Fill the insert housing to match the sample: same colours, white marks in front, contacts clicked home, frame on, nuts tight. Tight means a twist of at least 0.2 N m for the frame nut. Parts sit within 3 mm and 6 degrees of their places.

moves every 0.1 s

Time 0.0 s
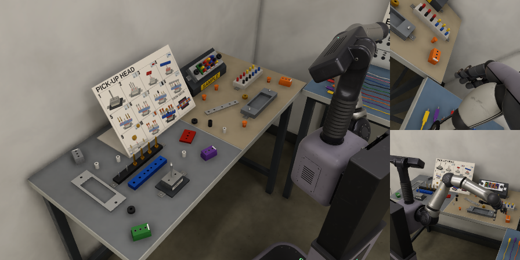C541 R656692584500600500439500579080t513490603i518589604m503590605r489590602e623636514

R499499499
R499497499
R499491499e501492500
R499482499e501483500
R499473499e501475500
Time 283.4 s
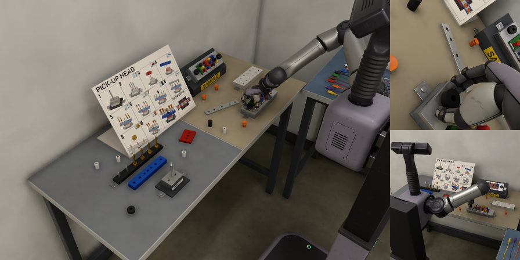C541 R562734563503600499408503540025t513520604i520558605m505559606r492534555e642646560

R498497501500460503500t500504500i500495500m500499500
R498495502501478503500t500504500i500499500e483476489
R499496502t500502500i500498500m500497499e489487493
Rt500509498i500496499m500494498r500500499e494494497
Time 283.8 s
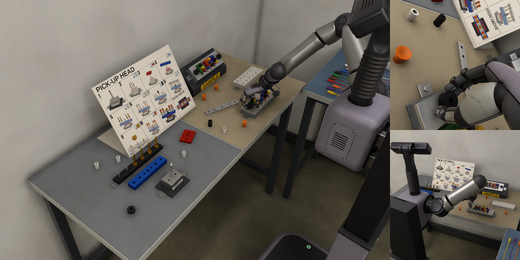C541 R561733563500600500401500515023t513521605i520556606m505558606r492534555e638638557

R499499501t500514496i499493498m500492497r500500497
Rt500511497i499494498m500495498
Rt500512496i499494498
R499500498500506500500t500516495i499493498m500494498r500500498
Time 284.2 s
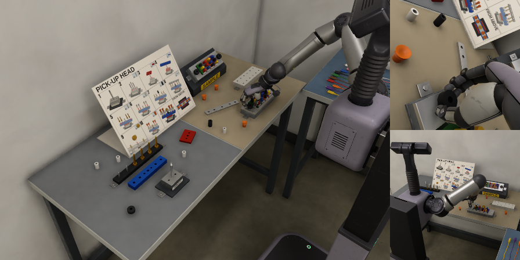C541 R561733563500600500401500514020t513522604i520554605m505555605r492534553e637638556

R499500498500518499500t501518494i499492497r500500498
R500499499500531500500t501520493i499491497m499493497r500500498
R500499501500542500500t503521493m499492497r500500498
R499498501501554501500r500500498
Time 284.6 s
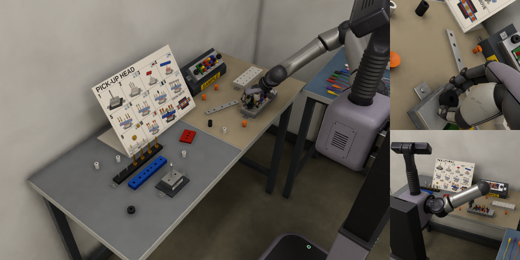C541 R561734563501600499411501545019t511523604i520554605m505555605r492534550e643647560

R499498501501564501500t504519494i498490497m500491497r500500498
R499498501502571501500
R500498501502575501500
R500498500502576500500t503520493r500501499
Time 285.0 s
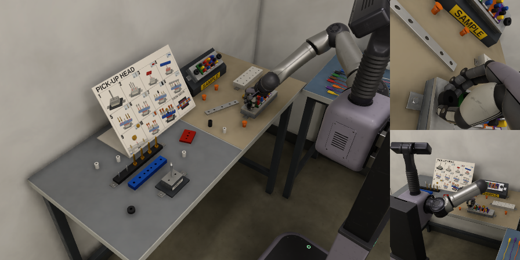C541 R561734564500600499458501591019t512523604i520554605m505554605r492534548e633649560

R500499500501576500500
R501499500501576500500
R501498499501576500500
R501498499500576499500m500493498r500501499
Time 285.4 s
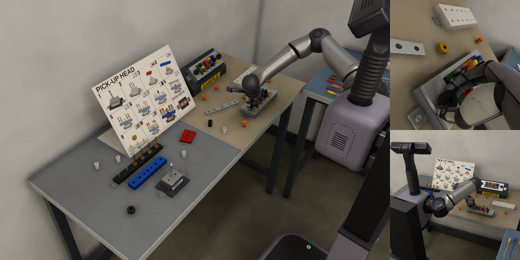C541 R561734564499600500548500588019t512522604i520553605m505554605r492535548e616652556

R501499498500576499500
R501499498500576499500
R501499498500576500500
R501499498500576500500e484520493
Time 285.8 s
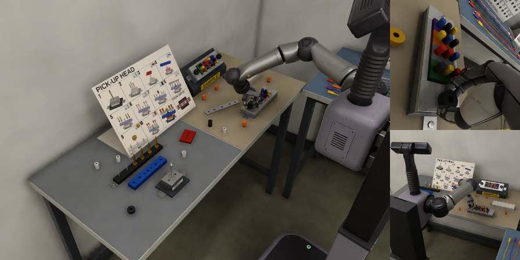C541 R561734564500600500597500523019t512523604i520554605m505555605r492536547e607660553

R500499497500575500500
R500499497500575500500
R500499497500575500500
R500499498500575500500
